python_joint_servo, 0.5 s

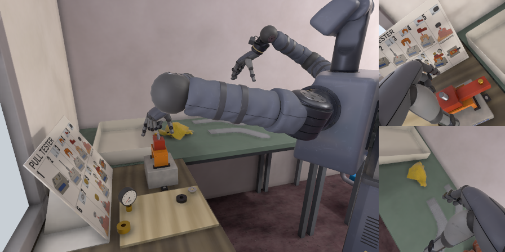R joints 111 46 -75 112 81 -97 64, 500 -169 366, 0 0 -100, 100 0 0, 96, tips 15 -12 123, 21 106 124, 4 106 125, -13 107 122, -28 104 102. L joints 109 53 -107 109 63 -96 118, 560 314 198, 13 -6 -99, -47 -88 -1, 66, tips 15 8 124, 15 -103 125, 6 -43 74, -10 -41 66, -21 -40 59. Torso joints 606. Base. Camera -125 812 505, 68 -66 -32, -70 -71 -1
right.servo_j([1.942, 0.810, -1.307, 1.953, 1.418, -1.699, 1.109])
right.gripper.move(0.096)
right.move_thumb(0.015, -0.012, 0.123)
right.move_index(0.021, 0.106, 0.124)
right.move_middle(0.004, 0.106, 0.125)
right.move_ring(-0.013, 0.107, 0.122)
right.move_little(-0.028, 0.104, 0.102)
left.servo_j([1.900, 0.928, -1.859, 1.904, 1.099, -1.667, 2.061])
left.gripper.move(0.066)
left.move_thumb(0.015, 0.008, 0.124)
left.move_index(0.015, -0.103, 0.125)
left.move_middle(0.006, -0.043, 0.074)
left.move_ring(-0.010, -0.041, 0.066)
left.move_little(-0.021, -0.040, 0.059)
torso.move(0.606)
base.move(0.000, 0.000, 0.000)

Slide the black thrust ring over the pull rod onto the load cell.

right.servo_j([1.942, 0.811, -1.307, 1.953, 1.418, -1.699, 1.109])
left.servo_j([1.861, 1.141, -1.914, 2.187, 0.995, -1.651, 2.050])
left.gripper.move(0.031)
left.move_thumb(0.016, -0.014, 0.109)
left.move_index(0.016, -0.078, 0.108)
